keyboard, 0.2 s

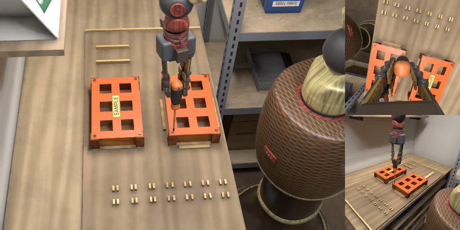R 59 956 929, 5 100 -5, -92 2 -38, 31. Base. Camera 1208, 4 75 66, 100 -5 0

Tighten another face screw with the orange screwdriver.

> x16
